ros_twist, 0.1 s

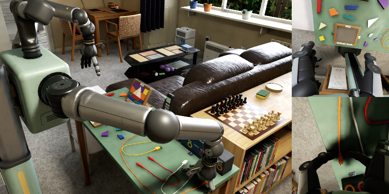R 480 -541 4, 1 12 -99, 15 98 12, 21, tips 0 -20 129, 23 98 133, 0 19 131, -23 98 133. L 413 253 300, 0 0 -100, 0 -100 0, 126, tips 0 76 145, 23 -74 147, 0 -74 147, -23 -74 147. Base. Camera -177 -974 857, 55 68 -49, 78 -63 0

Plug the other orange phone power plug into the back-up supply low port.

right_twist: {linear: {x: 0.002, y: 0.005, z: 0.003}, angular: {x: 0.00, y: 0.00, z: 0.00}}
right_gripper: {position: 0.016}
right_thumb: {thumb_x: 0.000, thumb_y: 0.030, thumb_z: 0.001}
right_index: {index_x: 0.000, index_y: 0.000, index_z: 0.000}
right_middle: {middle_x: 0.000, middle_y: -0.026, middle_z: 0.000}
right_ring: {ring_x: 0.000, ring_y: 0.000, ring_z: 0.000}
left_twist: {linear: {x: 0.000, y: 0.000, z: 0.000}, angular: {x: 0.00, y: 0.00, z: 0.00}}
left_gripper: {position: 0.126}
left_thumb: {thumb_x: 0.000, thumb_y: 0.000, thumb_z: 0.000}
left_index: {index_x: 0.000, index_y: 0.000, index_z: 0.000}
left_middle: {middle_x: 0.000, middle_y: 0.000, middle_z: 0.000}
left_ring: {ring_x: 0.000, ring_y: 0.000, ring_z: 0.000}
cmd_vel: {linear: {x: 0.000, y: 0.000}, angular: {z: 0.00}}
